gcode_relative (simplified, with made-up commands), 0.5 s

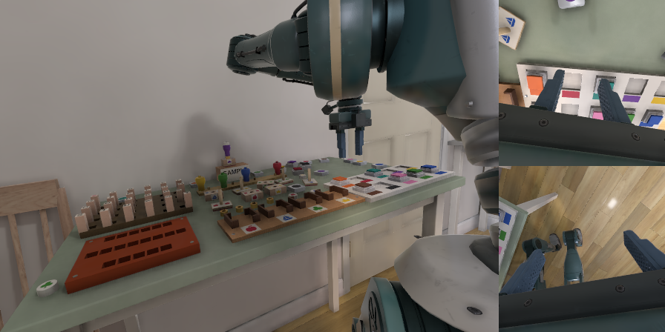R 384 -271 235, 0 0 -100, 0 -100 0, 110. L 389 187 82, 1 -1 -100, 61 -79 1, 48. Base. Camera -361 210 211, 91 37 -20, 36 -93 -10

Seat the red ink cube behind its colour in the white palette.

T2 G91 G1 X43.0 Y111.9 Z13.1 A0.1 B0.1 C-7.8 S47.7
